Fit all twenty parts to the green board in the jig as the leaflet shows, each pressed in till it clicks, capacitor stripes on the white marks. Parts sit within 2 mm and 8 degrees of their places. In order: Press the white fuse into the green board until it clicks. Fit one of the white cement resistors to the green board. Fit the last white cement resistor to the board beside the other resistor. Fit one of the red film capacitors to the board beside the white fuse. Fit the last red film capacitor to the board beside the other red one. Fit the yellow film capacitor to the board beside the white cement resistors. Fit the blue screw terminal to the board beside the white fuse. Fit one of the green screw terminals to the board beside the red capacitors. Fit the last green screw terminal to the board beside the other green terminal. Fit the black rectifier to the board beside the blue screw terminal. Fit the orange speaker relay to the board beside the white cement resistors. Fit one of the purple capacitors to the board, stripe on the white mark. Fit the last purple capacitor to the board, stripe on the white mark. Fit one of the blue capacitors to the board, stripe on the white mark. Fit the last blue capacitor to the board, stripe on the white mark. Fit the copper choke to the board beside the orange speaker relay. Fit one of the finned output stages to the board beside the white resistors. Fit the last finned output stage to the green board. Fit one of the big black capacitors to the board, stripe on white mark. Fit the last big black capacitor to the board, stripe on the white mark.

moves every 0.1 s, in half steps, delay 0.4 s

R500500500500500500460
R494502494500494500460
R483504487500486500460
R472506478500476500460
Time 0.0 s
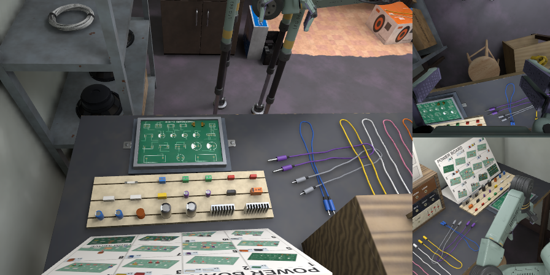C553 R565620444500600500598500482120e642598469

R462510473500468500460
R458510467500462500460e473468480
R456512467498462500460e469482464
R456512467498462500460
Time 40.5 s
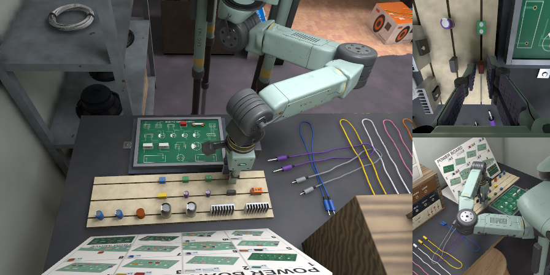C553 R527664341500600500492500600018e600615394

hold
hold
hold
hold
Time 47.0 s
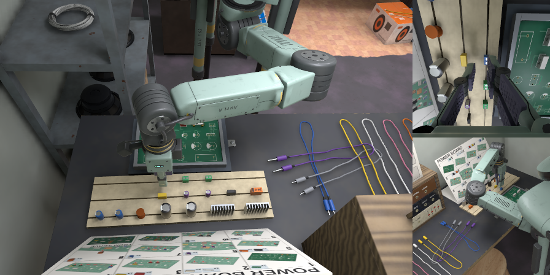C553 R484658331500600501492499600019e562607372

hold
hold
hold
R498512500
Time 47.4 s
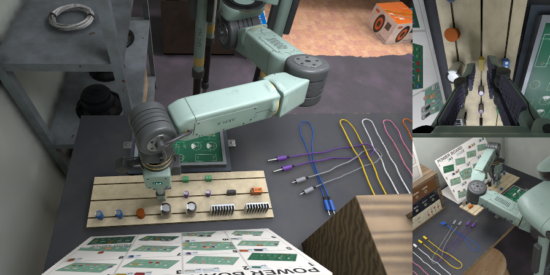C553 R483661326500600500492500600019e561608371

R498522500
R498522500
R500512500
hold
hold
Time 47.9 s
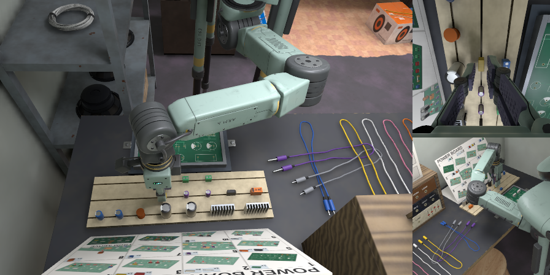C553 R483662327500600500492500600019e562609371

hold
R500500500500500500481
hold
hold
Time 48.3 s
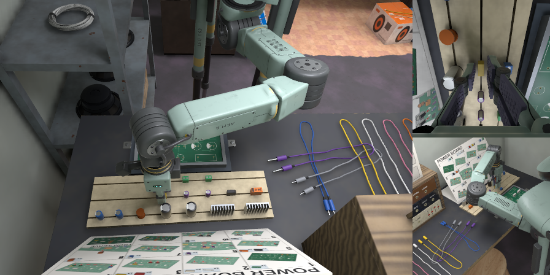C553 R483665326500600500492500600019e562610370

hold
hold
hold
hold
hold
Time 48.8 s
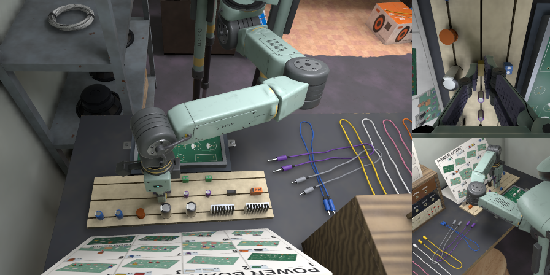C553 R483665327500600500492500600010e562610370

hold
hold
R500490500
R500472500
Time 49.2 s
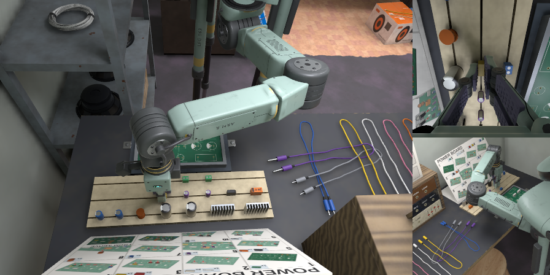C553 R483665327500600500492500600009e562610370

R493458521
R484456555
R474466586
R469482602502502500500
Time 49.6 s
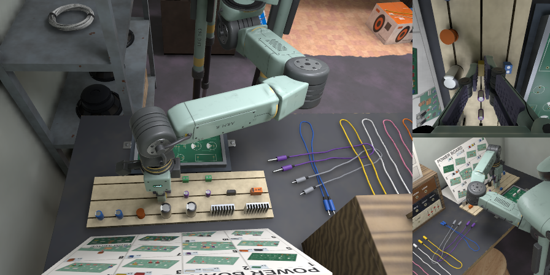C553 R483662326500600500492500600009e562609371

R468496609
R468500613e498492502
R468502611
R469504604
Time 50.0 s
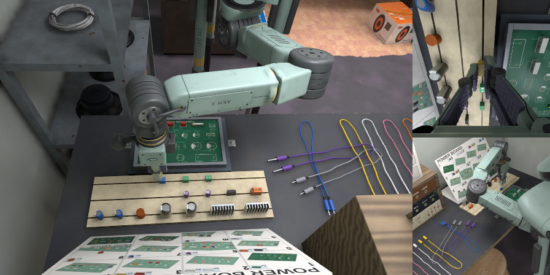C553 R478655342500600499493501600009e563603373

R474510582
R480520562
R488524535
R497520512
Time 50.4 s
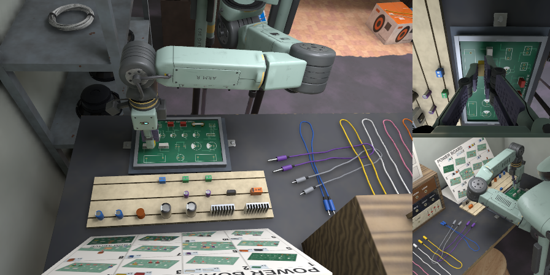C553 R472656364500600499493501600009e561601373

R500512502
hold
hold
R500500500
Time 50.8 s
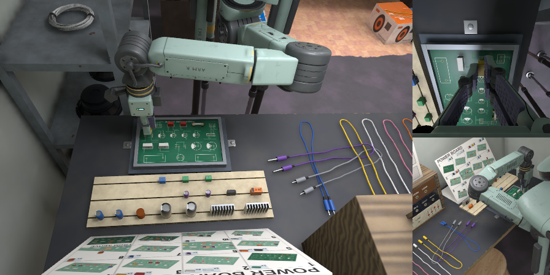C553 R469660373500600500493500600009e559601373

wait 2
R500502500498500500500
R500506500
R500506500
R500508500
R500510500
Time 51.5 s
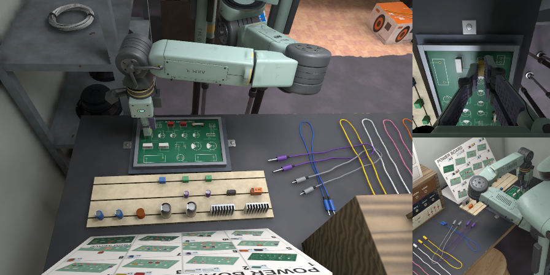C553 R469660373500600500493500600009e560601373

R500512500
R500512500
R500512500
R500514500
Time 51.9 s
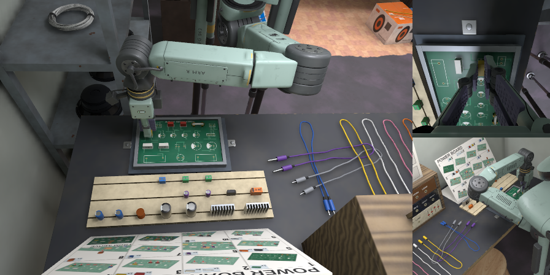C553 R469662373500600500493500600009e560602372

R500516500
hold
R500512500
R500504500
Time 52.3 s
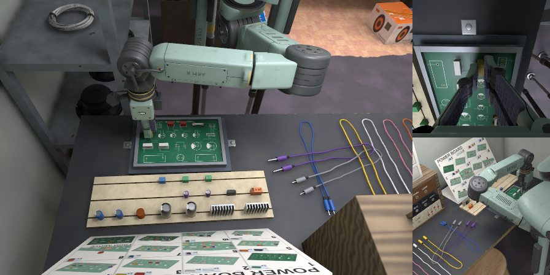C553 R469663373500600499493501600009e560602372

R500502500
R500500500
hold
hold
R500500500500500500512
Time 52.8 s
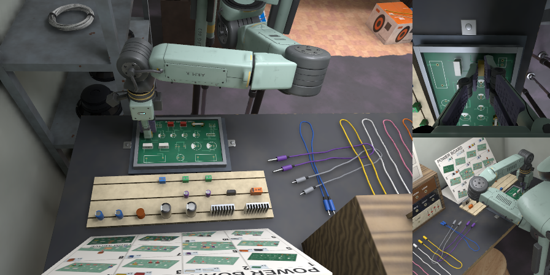C553 R469663373500600499493501600009e560602372

hold
hold
hold
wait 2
R500490500
